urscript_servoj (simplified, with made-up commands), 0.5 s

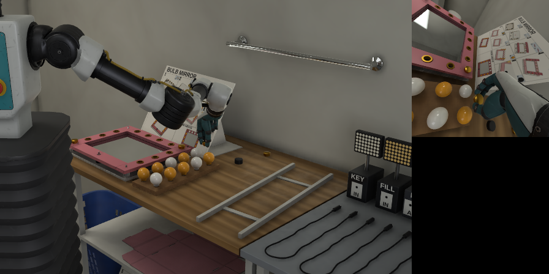R joints 5 57 80 77 -58 -36, 435 -537 91, -1 -1 -100, 93 37 -1, 19, tips 15 28 124, 24 61 126, 6 64 125, -10 43 56, -22 42 51. Torso joints 399. Base. Camera -1443 -607 779, 94 3 -34, 3 -100 -1
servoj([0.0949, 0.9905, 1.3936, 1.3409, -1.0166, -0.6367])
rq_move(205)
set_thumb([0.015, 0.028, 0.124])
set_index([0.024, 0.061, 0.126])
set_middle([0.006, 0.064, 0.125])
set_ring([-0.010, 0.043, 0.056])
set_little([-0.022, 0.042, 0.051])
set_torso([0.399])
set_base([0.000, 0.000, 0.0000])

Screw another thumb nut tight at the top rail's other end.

servoj([0.3869, 0.8688, 1.0743, 1.3653, -1.3117, -1.1354])
rq_move(244)
set_thumb([0.016, 0.038, 0.122])
set_index([0.023, 0.054, 0.124])
set_middle([0.006, 0.058, 0.123])
set_little([-0.021, 0.042, 0.051])
set_base([0.000, 0.000, -0.0003])
